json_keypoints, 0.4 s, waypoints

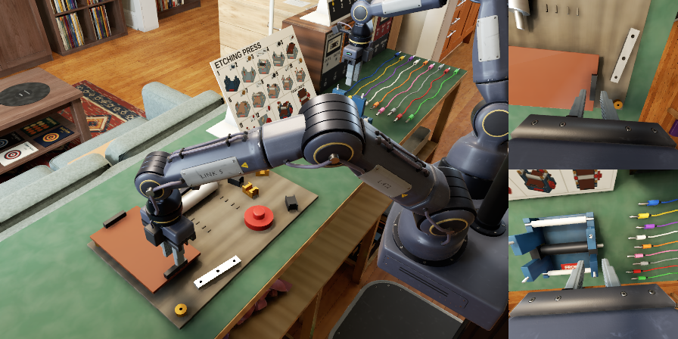R 498 -241 177, 0 0 -100, 1 -100 0, 32. L 458 578 89, 0 0 -100, -100 -1 0, 26. Base. Camera -17 886 773, 49 -60 -64, -77 -64 1
{"right": {"points": [497.8, -240.6, 297.0, 497.7, -215.2, 176.9, 498.3, -266.9, 177.2]}, "left": {"points": [458.2, 578.4, 209.3, 435.1, 577.8, 89.4, 480.8, 578.1, 89.3]}, "base": [0.0, 0.0, 0.000]}

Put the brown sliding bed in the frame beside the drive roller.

{"right": {"points": [497.8, -240.8, 297.0, 497.7, -215.3, 176.9, 498.3, -267.0, 177.1]}, "left": {"points": [457.7, 578.0, 183.9, 436.8, 577.7, 63.9, 478.5, 577.9, 63.9]}, "base": [0.0, 0.1, 0.000]}
